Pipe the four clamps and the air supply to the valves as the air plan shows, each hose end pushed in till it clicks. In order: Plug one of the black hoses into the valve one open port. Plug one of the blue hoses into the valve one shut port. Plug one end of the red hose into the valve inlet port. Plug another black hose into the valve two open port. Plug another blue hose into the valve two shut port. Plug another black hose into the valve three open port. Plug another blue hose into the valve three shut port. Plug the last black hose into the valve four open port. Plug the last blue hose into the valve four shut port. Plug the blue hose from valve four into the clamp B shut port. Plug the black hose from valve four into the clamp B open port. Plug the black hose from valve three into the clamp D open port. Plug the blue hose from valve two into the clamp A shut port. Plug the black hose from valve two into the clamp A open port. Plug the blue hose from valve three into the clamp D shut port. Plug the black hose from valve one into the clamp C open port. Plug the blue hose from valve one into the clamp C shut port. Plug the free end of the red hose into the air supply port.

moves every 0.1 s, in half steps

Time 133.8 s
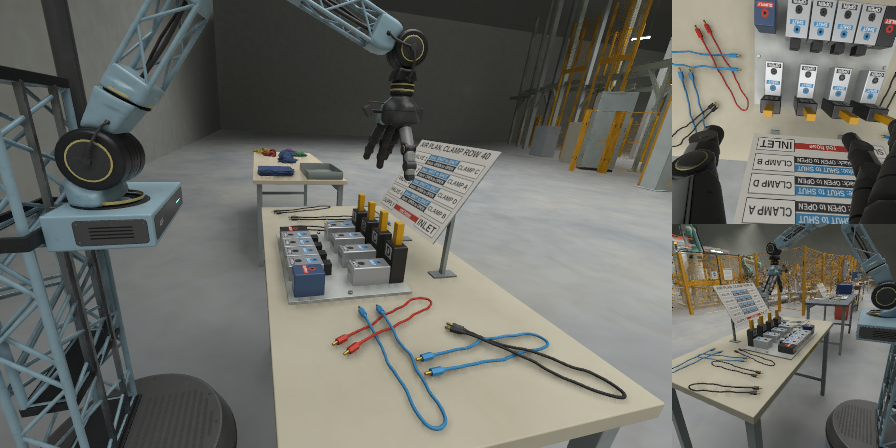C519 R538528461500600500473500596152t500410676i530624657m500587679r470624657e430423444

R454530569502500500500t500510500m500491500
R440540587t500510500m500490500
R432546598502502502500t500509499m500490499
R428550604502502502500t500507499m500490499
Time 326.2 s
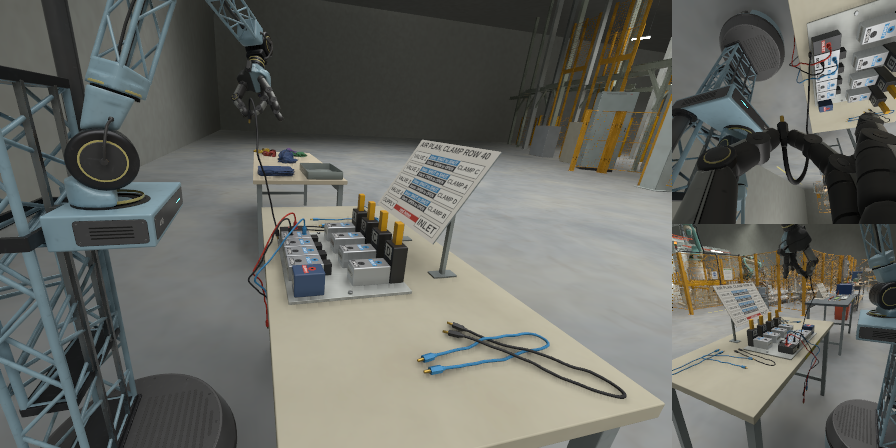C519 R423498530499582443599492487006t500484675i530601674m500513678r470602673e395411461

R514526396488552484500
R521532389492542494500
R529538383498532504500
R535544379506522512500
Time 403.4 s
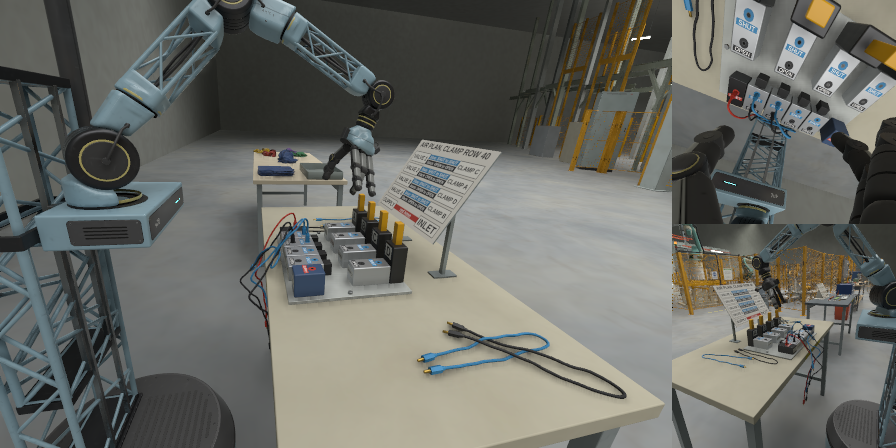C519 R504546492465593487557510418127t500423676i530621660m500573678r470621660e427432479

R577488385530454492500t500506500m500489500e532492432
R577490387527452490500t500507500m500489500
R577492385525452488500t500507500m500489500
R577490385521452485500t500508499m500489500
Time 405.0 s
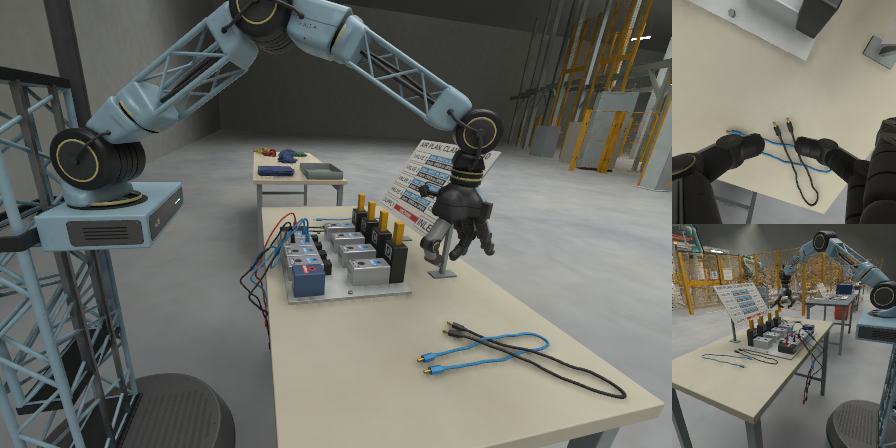C519 R566573403500600505578497562032t500467657i530621660m500522660r470621660e464455422

R539578445503462488500t500506501m500498500
R527556460503472490500t500505501
R518536475503482492500t500506500
R509516491502492494500t500505500
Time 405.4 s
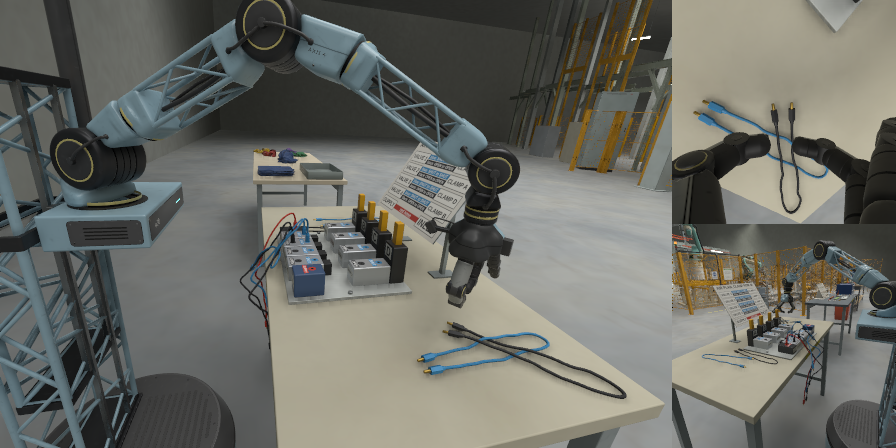C519 R573586393505600508562490578023t500473658i530621660m500520660r470621660e469465412

Rt500505500
Rt500501499i500503497m500497499r500503497
R498500502t500504497i500501499m500491495r500500499
R498504500t500502500i500504496m500501500r500504496
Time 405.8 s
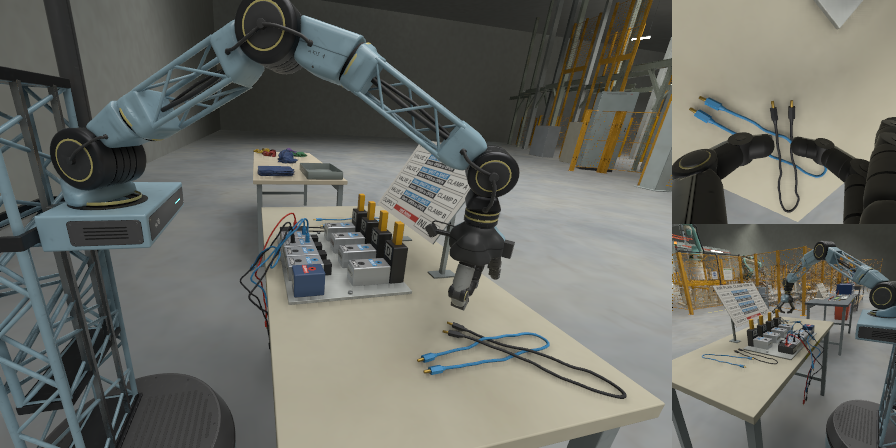C519 R573587393507599508562490578016t500477657i530620661m500516658r470619662e469465411

R498516500502496500500m500503502r500505496
R496532498502490500500i500505496r500509492
R494556494502486498500m500502501r500505496
R490570493504482498500i500505496r500503497
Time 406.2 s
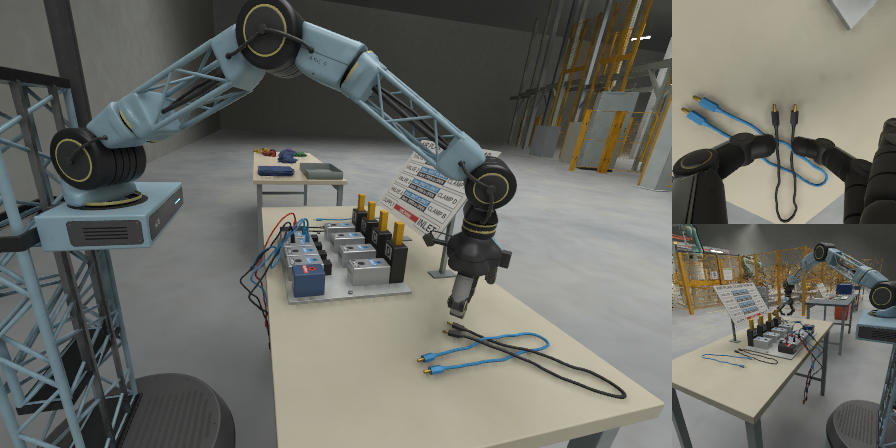C519 R573591393506599509558489581017t500478658i530622660m500519660r470623658e470468409

R492562493504484498500i500502498
R494544494502490498500
R496520498i500501499
R498506502500498498500i500503497
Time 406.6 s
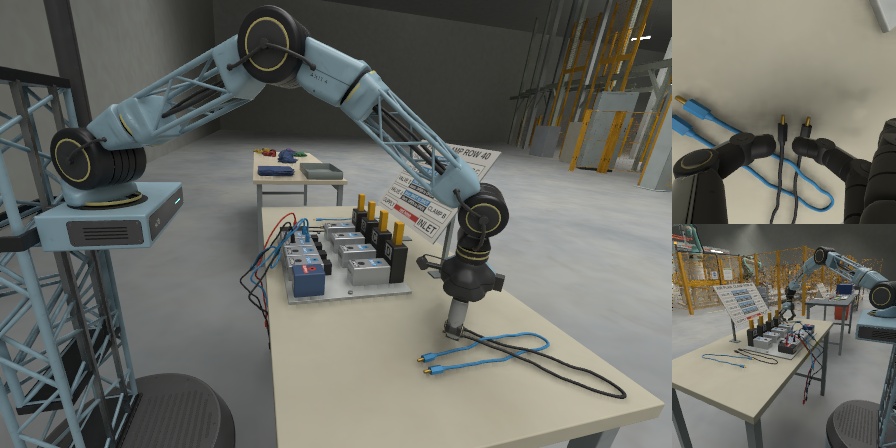C519 R571603391506599512549487586018t500478658i530622659m500519660r470625657e472473405

Ri500503497
hold
hold
R500504500
R500508500
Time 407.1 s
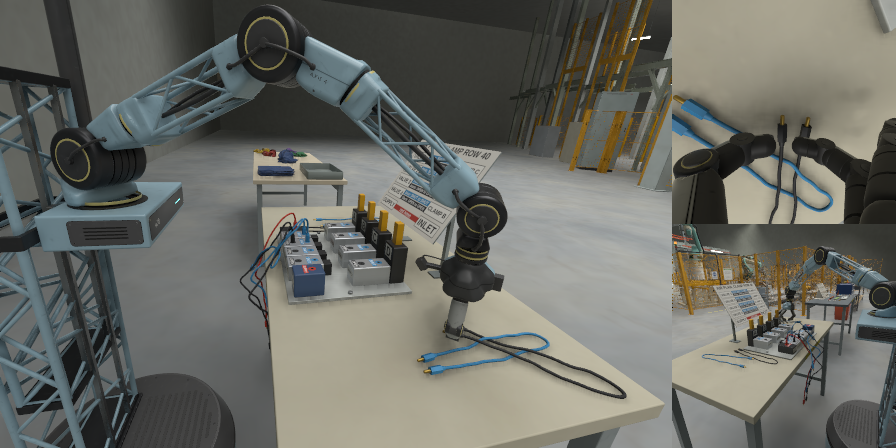C519 R571604391507599512549486586018t500478658i530622659m500519660r470625657e471473405

R502512500
R502512500500498500500
R500510500
R500508500
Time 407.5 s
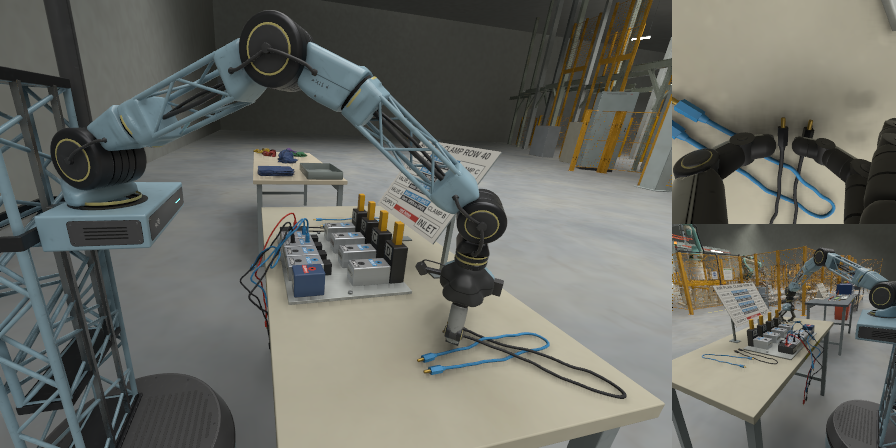C519 R571606391507599512548486587018t500478658i530622659m500519660r470625657e472474405

R500510502
R502512502
R502512500500498500500
R500510500
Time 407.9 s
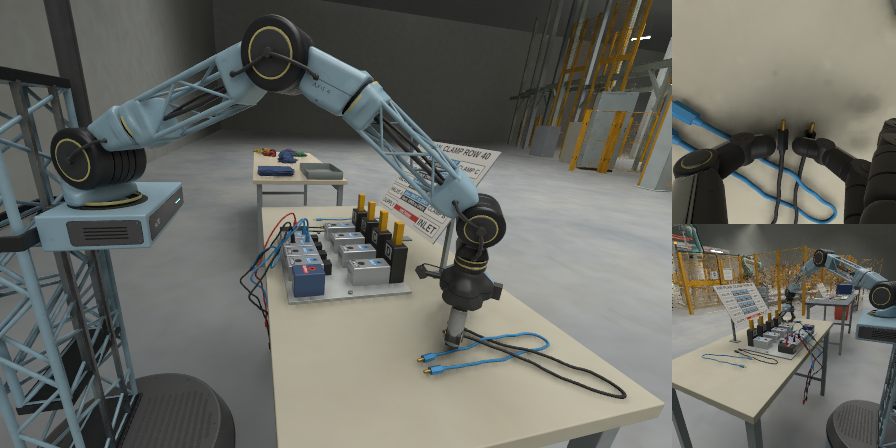C519 R571609392507599512548486587018t500478658i530622659m500519660r470625657e473476404

R498510500
R500500500
hold
hold
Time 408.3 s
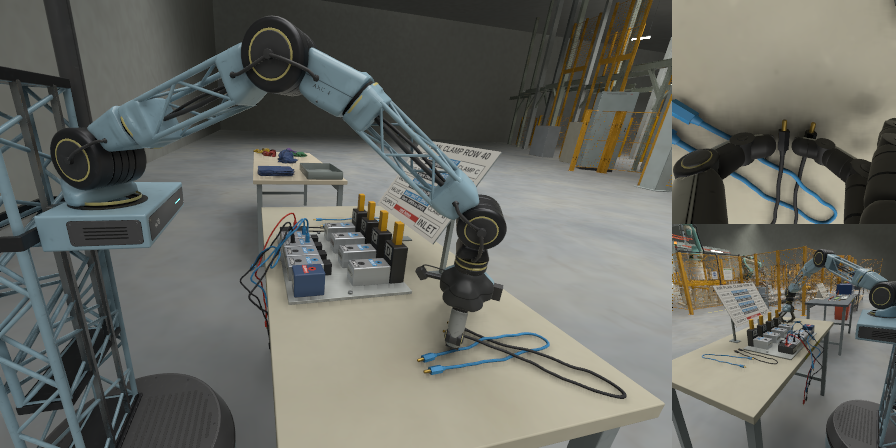C519 R572609392507599512547486587018t500479658i530622659m500519660r470625657e473476404

R498500500
hold
hold
hold
R500496500
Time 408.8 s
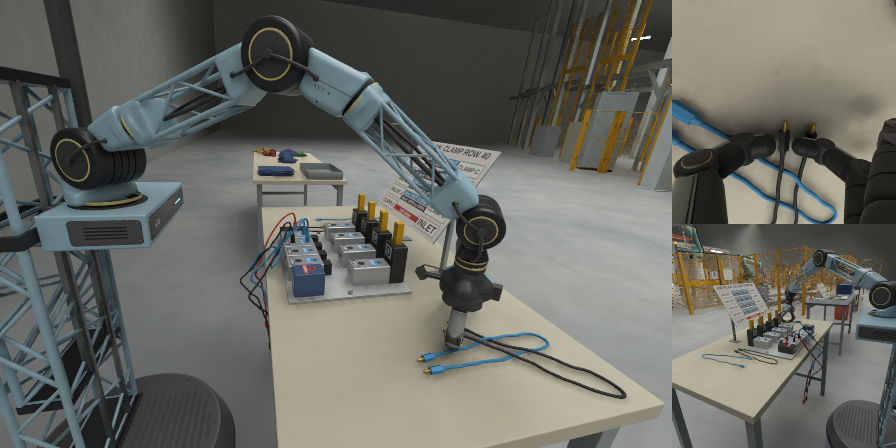C519 R571609392507599512547486587018t500479658i530622659m500519660r470625657e473476404

R500492500
R500476500498500502500
R500458500
R500432502498498502500
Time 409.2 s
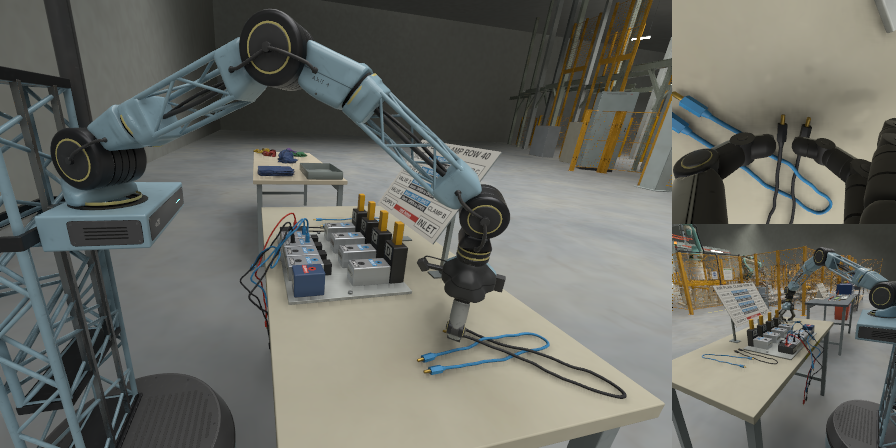C519 R571602392506599511547488587018t500479658i530622659m500519660r470625657e472474405

R498418502498498502500
R500428502498500502500
R500450502
R500474502
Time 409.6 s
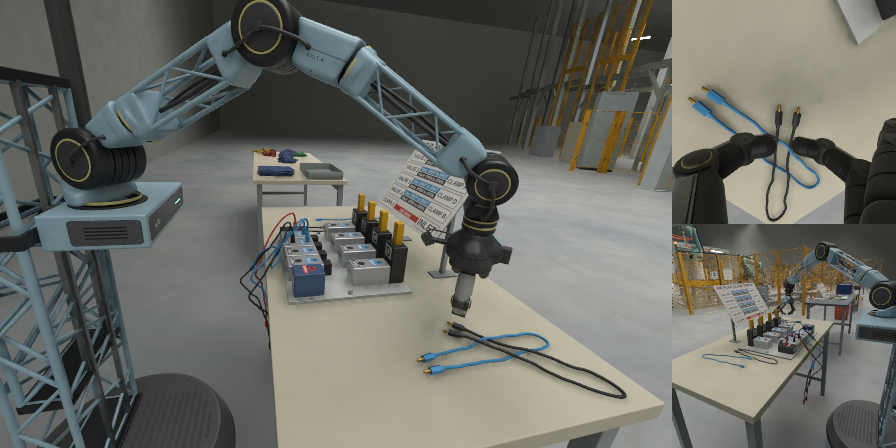C519 R571589392505599510547489588018t500479658i530622659m500519660r470625657e468466407

hold
R500500500498500500500
hold
R500500500500500500500
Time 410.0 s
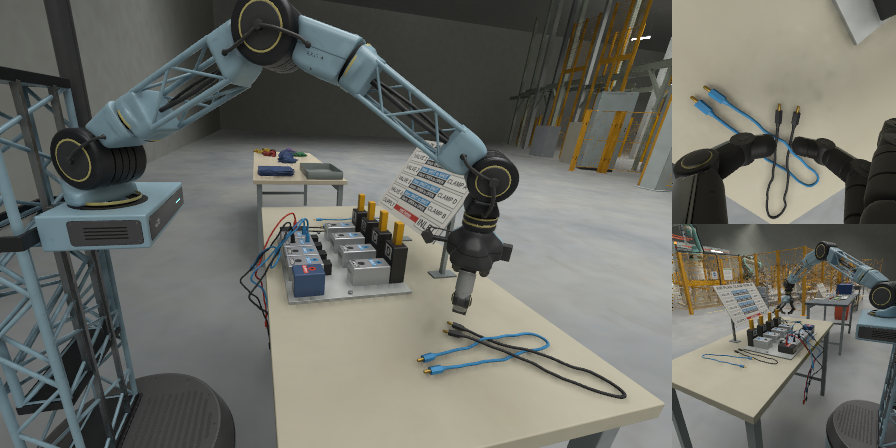C519 R571588392505599509547490588018t500479658i530622659m500519660r470625657e468466408

R498502500
R498514498502500500500
R498528500504502498500
R498548498506504496500
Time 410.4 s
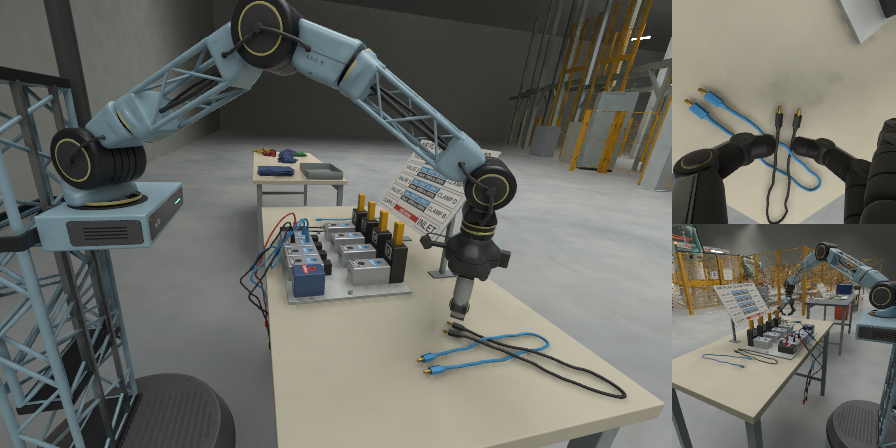C519 R571593392506599511548487587018t500479658i530622659m500519660r470625657e469467406

R498560498508504495500
R498554498506502496500
R498538498504502498500
R498518502
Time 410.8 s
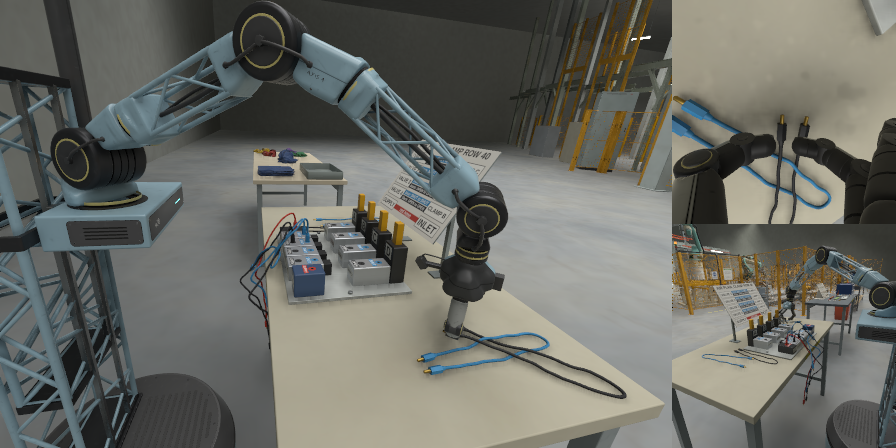C519 R571603392508599515549483585018t500479658i530622659m500519660r470625657e470472402

R500506502502500498500
R500500500
hold
hold
hold
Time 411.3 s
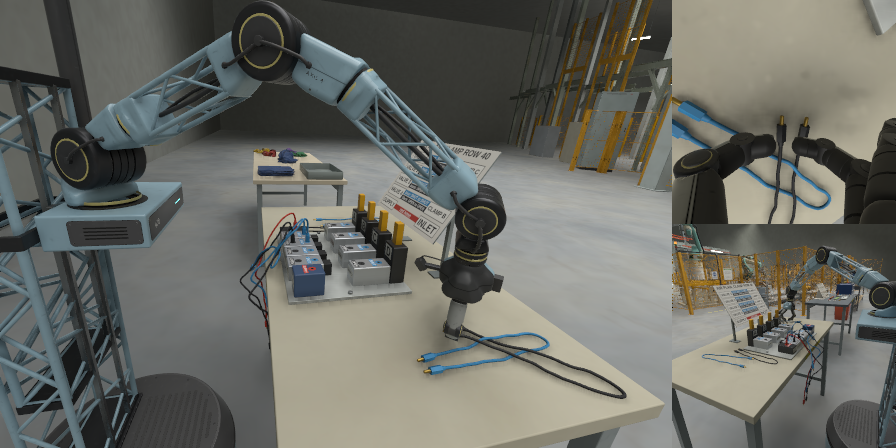C519 R571603392509598515549482585018t500479658i530622659m500519660r470625657e470472402

R500502500
R500504498
R500508496
R500510496
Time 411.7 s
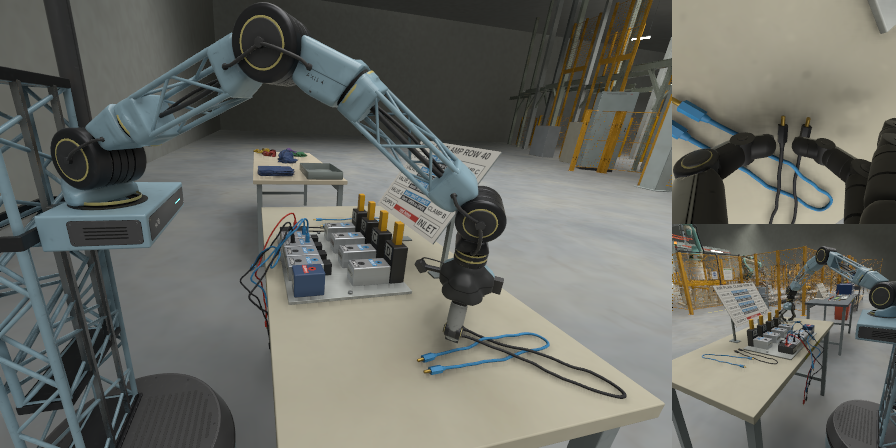C519 R571604391509598515549482585018t500479658i530622659m500519660r470625657e470472401

R500510496
R500510496
R500508496
R500508496
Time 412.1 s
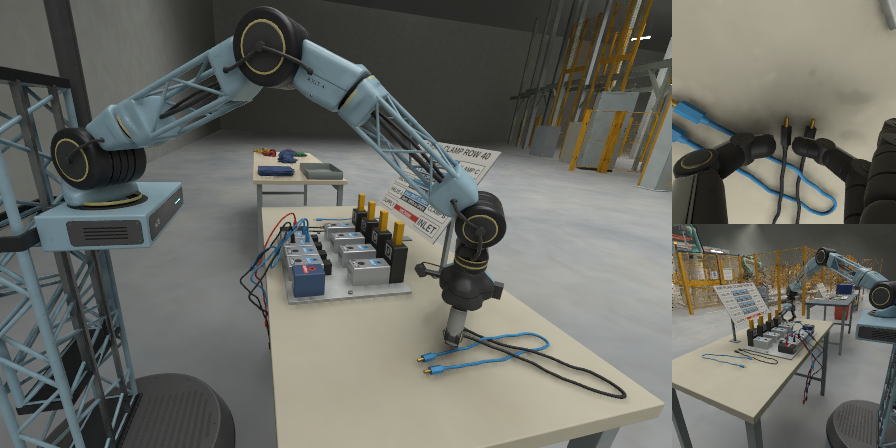C519 R571607390509598515549482585018t500479658i530622659m500519660r470625657e471474401

R500510498500498500500
R500510500
R500510500
R500508500
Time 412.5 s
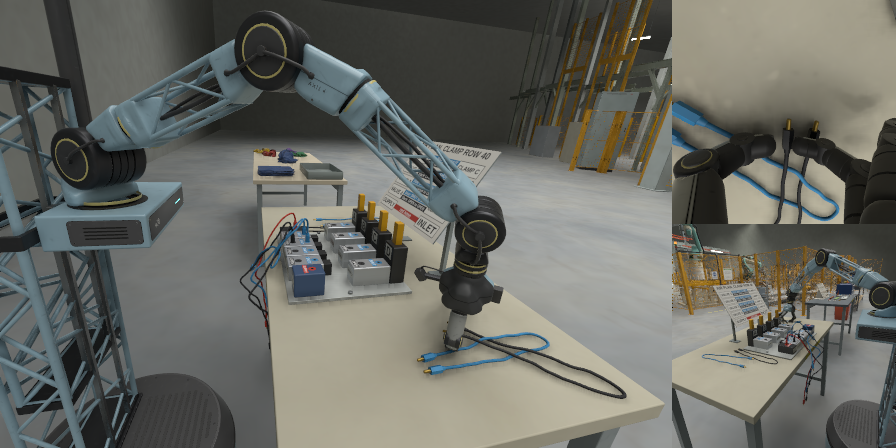C519 R571609390509598515548482586018t500479658i530622659m500519660r470625657e472476400

R500510500
R500500500
hold
Rt500499500
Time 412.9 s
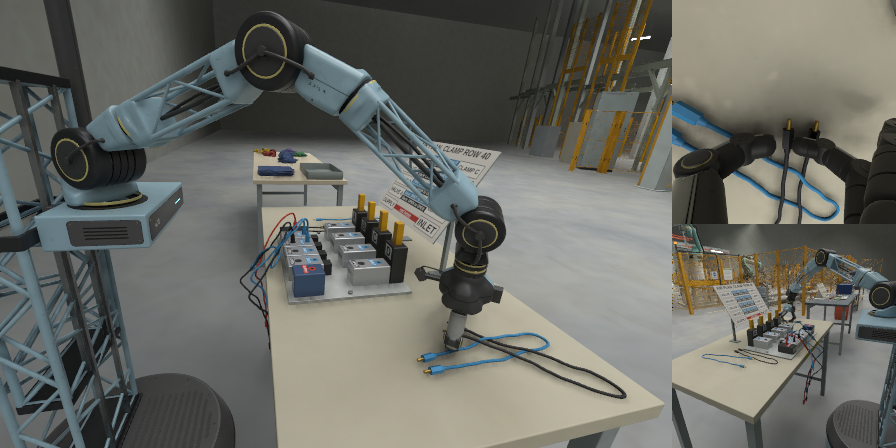C519 R571609390508598515548483586018t500479658i530622659m500519660r470625657e472476400

hold
hold
hold
R498500498
R496500496t500499501
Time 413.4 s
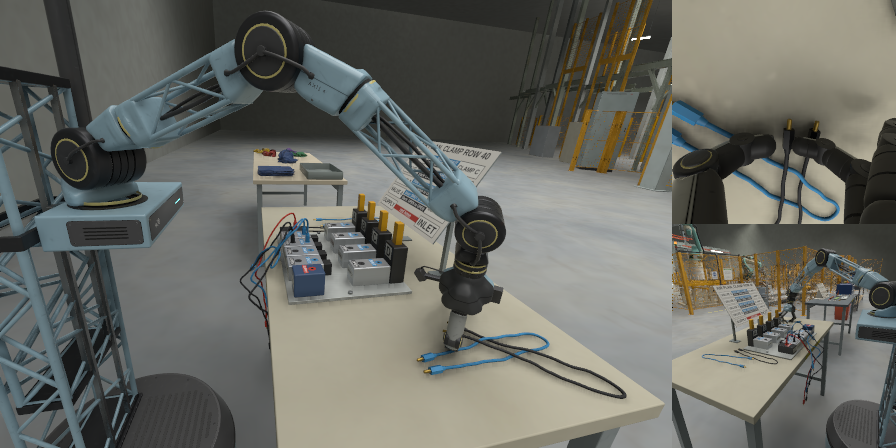C519 R571609390509598515548483586018t500479657i530622659m500519660r470625657e472476400

R493500488
R491500483
R491500479
R491500483
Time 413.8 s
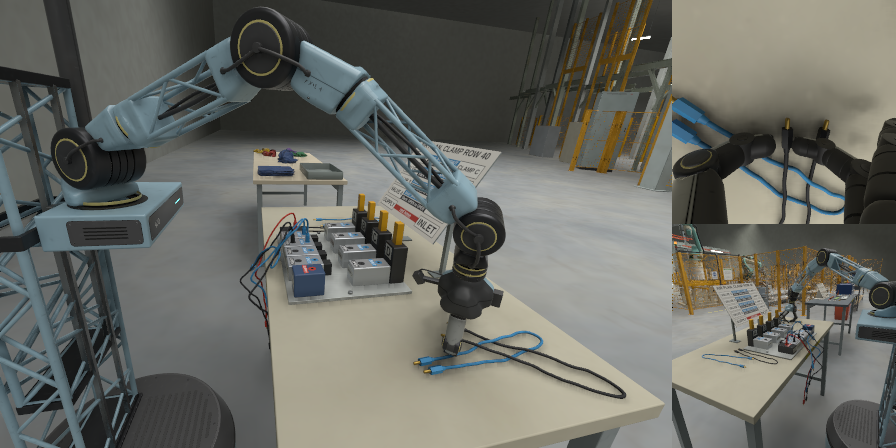C519 R569609387509598515548482586018t500478658i530622659m500519660r470625657e471475398

R496500494496500502500
R502498504492500505500
R505498508
hold
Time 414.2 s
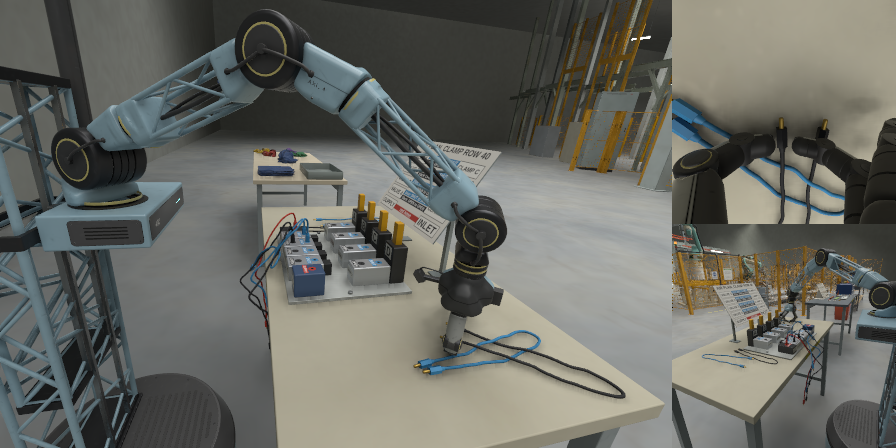C519 R569608387507599512549486586018t500478658i530622659m500519660r470625657e472475401

R500500498
Rt500501500
hold
hold
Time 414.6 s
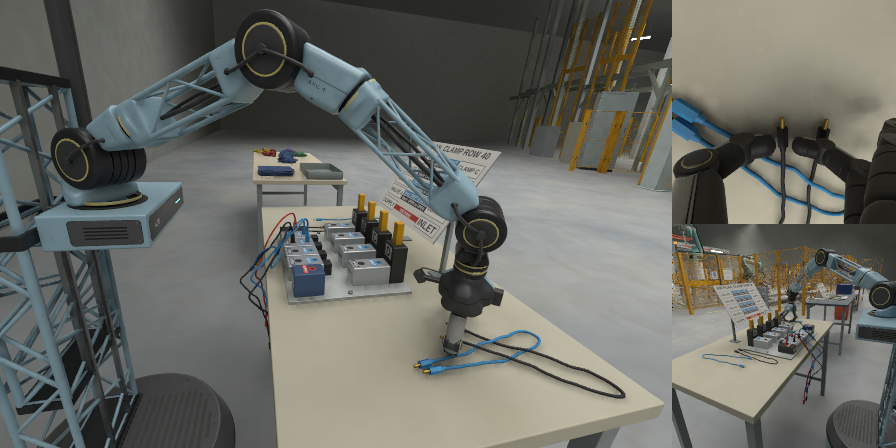C519 R569608386507599512549486586018t500478658i530622659m500519660r470625657e472475401

R500502500498498500500
R498506502496496502500
R496510504496496502500
R496510504496494502500
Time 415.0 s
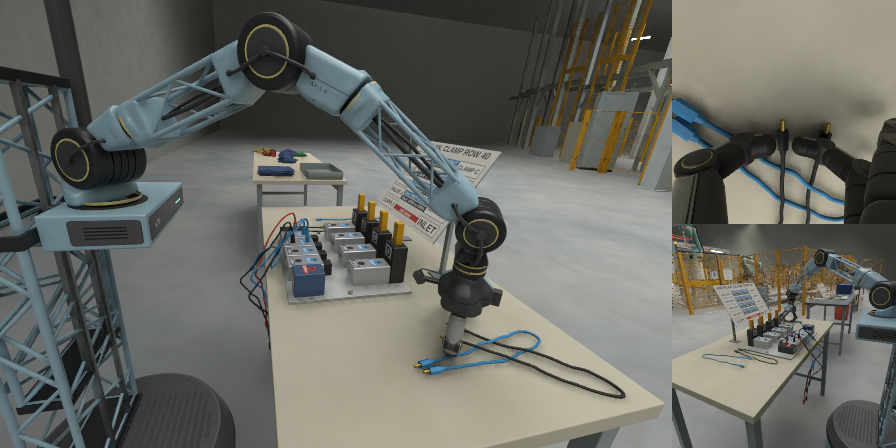C519 R569610387505599510546489588018t500479658i530622659m500519660r470625657e472476402

R496512502496494502500t500499500
R502498500500500500500
Rt500499500
hold
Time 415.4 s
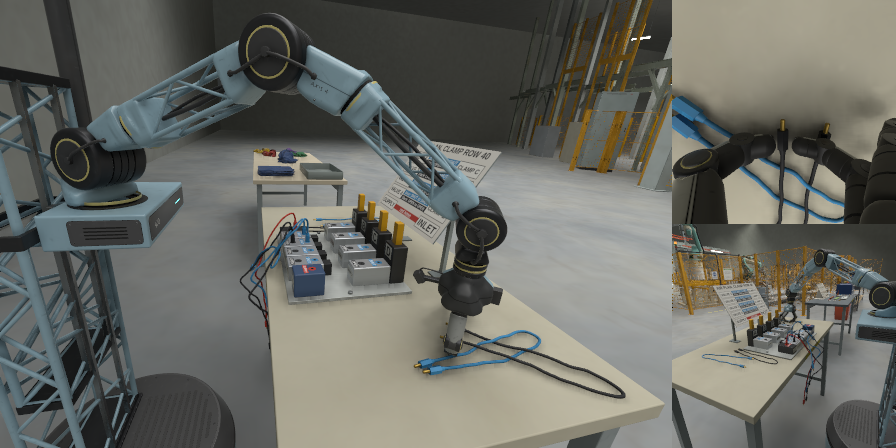C519 R569609387505599509546490588018t500478658i530622659m500519660r470625657e472476403

hold
hold
hold
hold
R500500500498498500500t500504500i500503497m500497500
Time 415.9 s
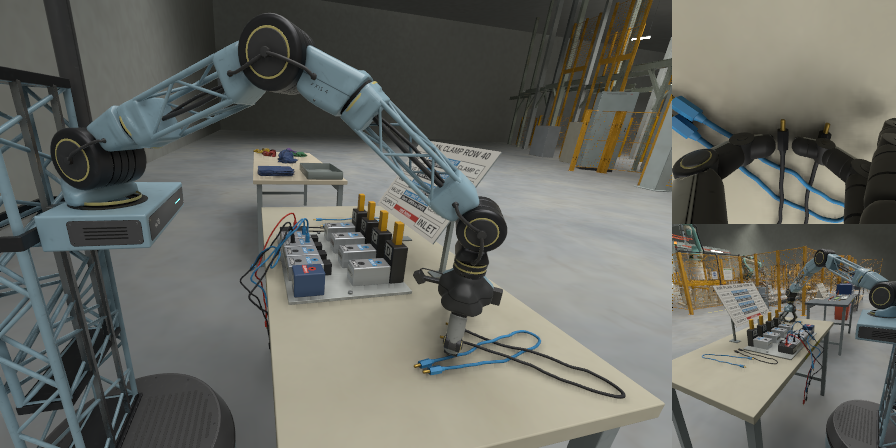C519 R569609387505599509546490588018t500478658i530622659m500519660r470625657e472476403

Rt500505500m500495500
Rt500505500m500495500
Rt500504500i500503497m500495500
Rt500504500m500495500
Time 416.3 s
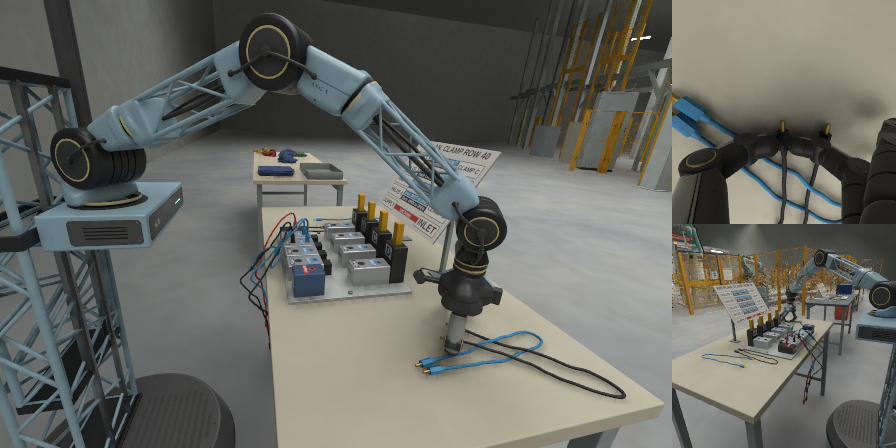C519 R569609387505600508545490589009t500483658i530621660m500514660r470625657e473476403

Rt500499500m500499500
Rt500502498i500502498m500494497r500498502
Rt500503498i500501499r500496504
Ri500501499r500495504
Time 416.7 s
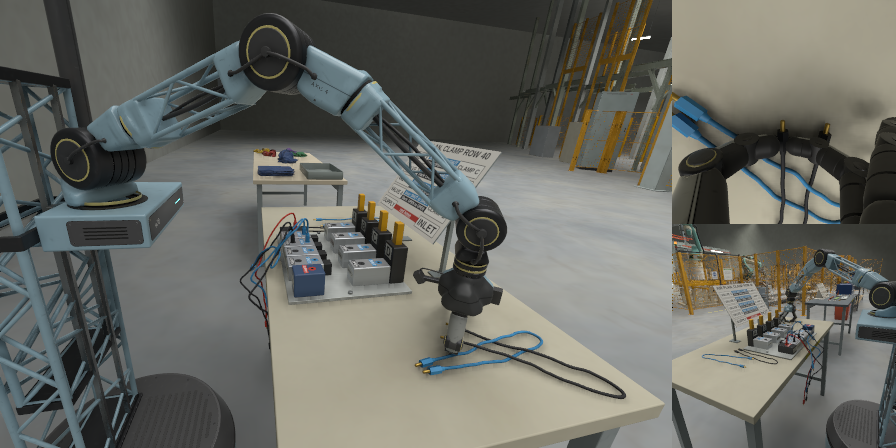C519 R569609387505600508545490589006t500483658i530620661m500512660r470624657e473476403

Ri500501499m500494497
Rt500504498i500501499r500498502
Ri500501499m500493497r500497503
Rt500505497i500501499m500492496r500495503
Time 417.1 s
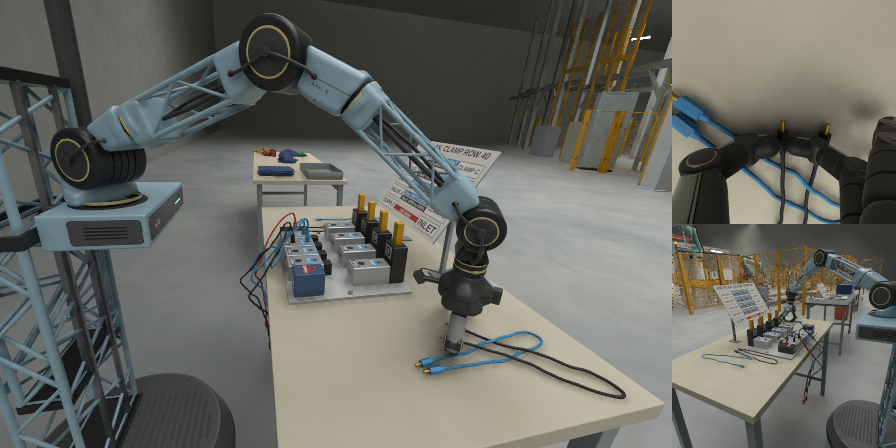C519 R569609387505600508545490589006t500483658i530617663m500512660r470620661e473476403

R498498500t500506497r500499500
R498492500m500491495r500500499
R500480500t500507497i500502498m500490495r500498502
R502462500502496498500t500507496m500489494r500496503
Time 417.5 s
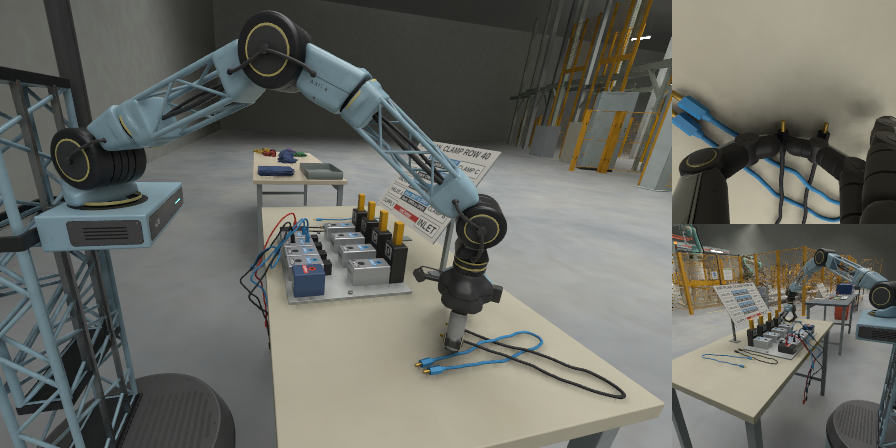C519 R569608387505600508545490589005t500484658i530615665m500512660r470617663e472475403

R506440502502492494500
R508418501499490490500t500507496i500503497m500487493r500497502
R510400503499486486500
R514382505501482484500t500508496i500504497m500486492r500498502
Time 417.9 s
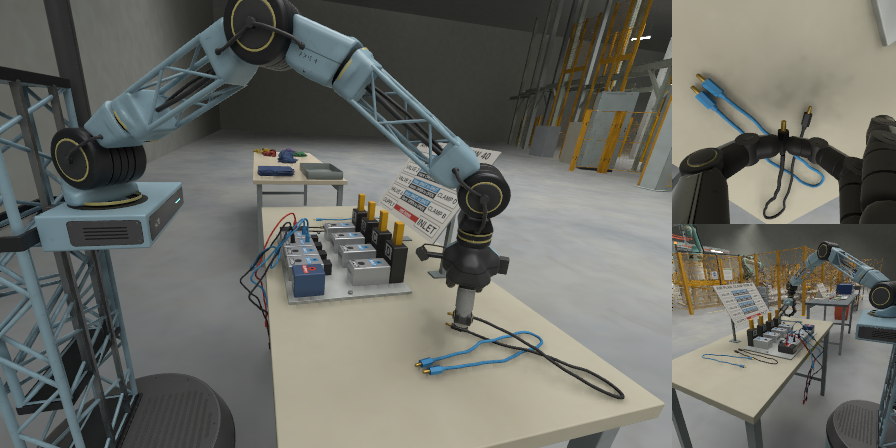C519 R571591387511599509537487592005t500484658i530612667m500512660r470612667e466464402

R516372501501480482500t500509495m500485491
R518366503499480478500
R518364505499478478500t500510494i500502498m500484490
R516364503497478478500
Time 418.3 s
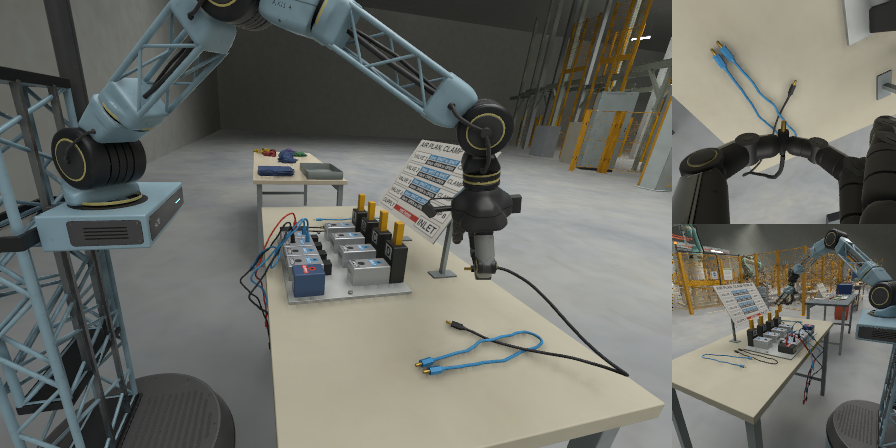C519 R575562388525596511520484597005t500484658i530614666m500512660r470611668e454449400

R518366503497478478500i500501499m500482489
R518364505497478478500e450450501
R522364505494480476500t500511494m500481488r500499500
R524368504494480476500
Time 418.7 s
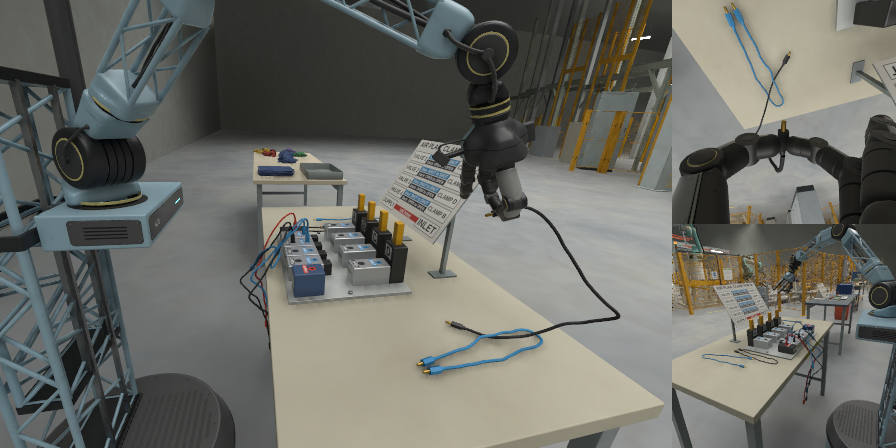C519 R579533389539591512501486599005t500484658i530611668m500512660r470610668e443438401

R530370504492480476500t500512493i500503498m500480487r500498501
R536370506492480476500t500513492m500479486r500496503
R532382506493480478500
R526402504493482480500i500501499m500478485r500496502
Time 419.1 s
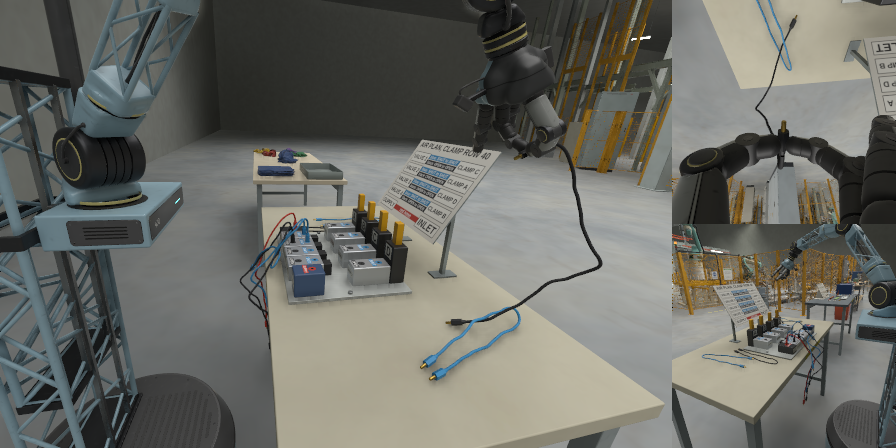C519 R586506390551585514484493599005t500484658i530613667m500512660r470607670e438433400

R508432497493486484500t500514491i500499500m500477484r500499500
R482468493493490490500r500499500
R453504487494494496500t500515491i500496502m500476483r500498501
R427538481496496502500i500493504m500475483r500497502
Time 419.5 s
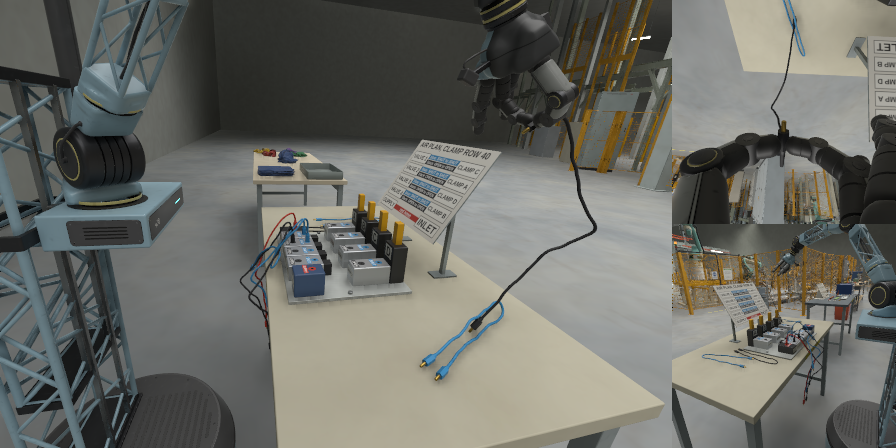C519 R583497389556582514476500597005t500484658i530611667m500512660r470604671e431429399

R408562476498498506500i500492505m500474482r500497502
R398576472499500510500t500516490i500492504m500474481r500497501
R394580473497500512500
R394580473497500512500t500517489i500496502m500473479r500498501
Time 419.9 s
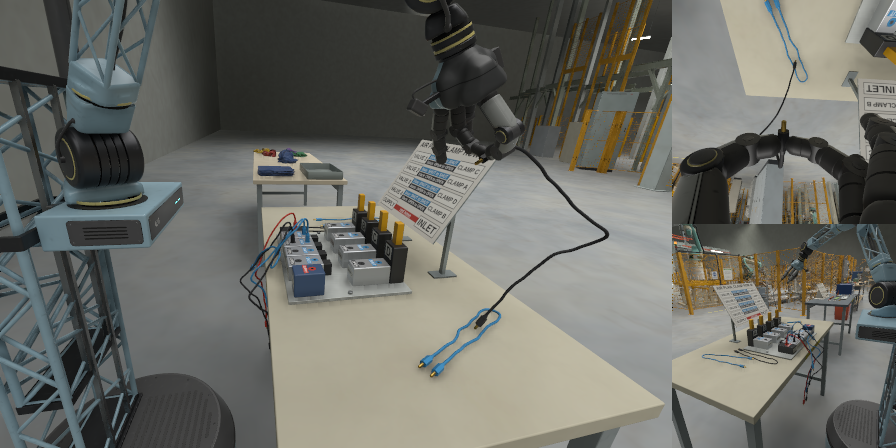C519 R562513383551585512475501597005t500484658i530601673m500512661r470600673e418422398

R394582473499500512500
R396584473499500512500i500498501m500471478r500498501
R398584474497500512500
R400586476497500512500t500518488i500498501m500470477r500498501
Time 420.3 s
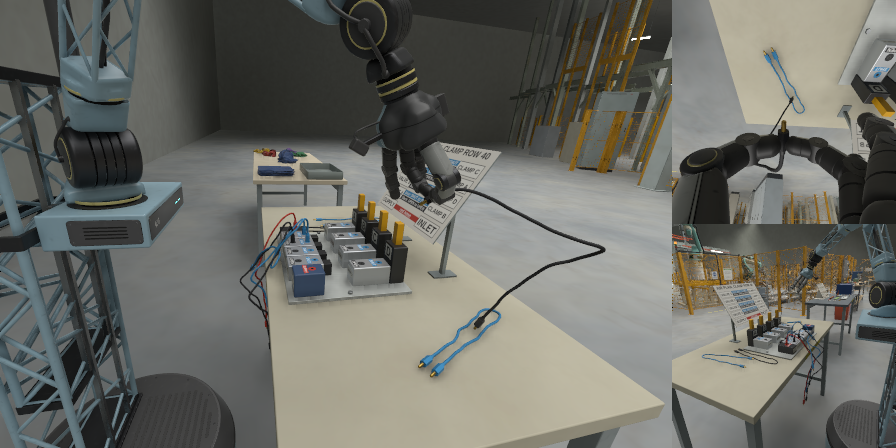C519 R539531377545589511476501597005t500484658i530599674m500512660r470598674e409418397

R400588476497500512500
R404592474499500512500t500519487i500497501m500469475r500498501e490500493
R406594474499500512500
R408596476497500512500
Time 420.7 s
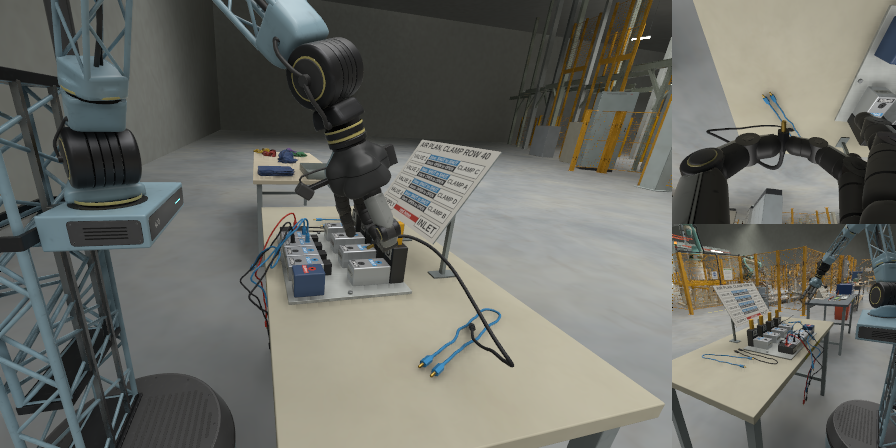C519 R518551372538592509476500597005t500484658i530596675m500512660r470597675e405417395

R406596476497500512500i500499501r500498501
R406598476497500512500
R408596478497500512500
R408592478497500512500
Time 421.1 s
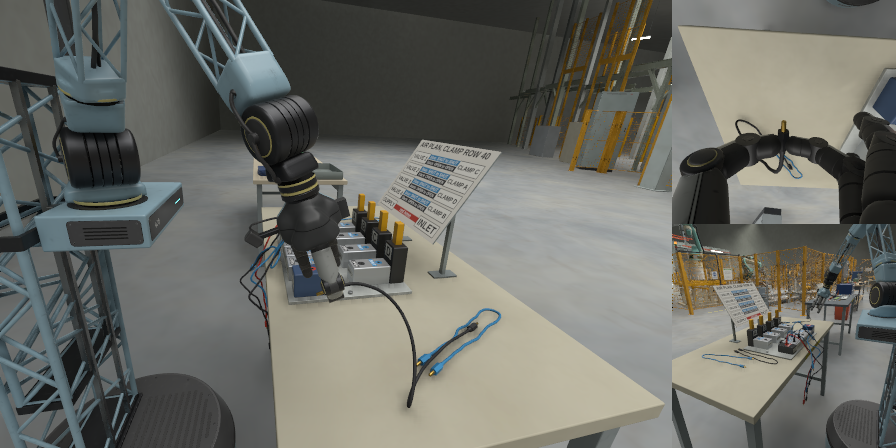C519 R498572367530595507475500597004t500484658i530595676m500512660r470595676e406420388

R408588478499500510500
R410580478499500508500
R410572478498500506500
R413562480498500504500
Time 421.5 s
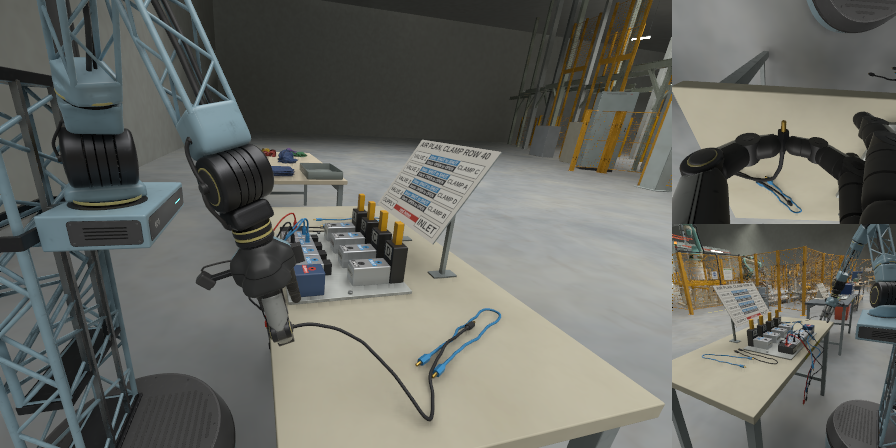C519 R479590362524597506475500597004t500484658i530595676m500512660r470595676e406424378

R414556479
R420550479
R429548483e474524446
R439546484e479526449
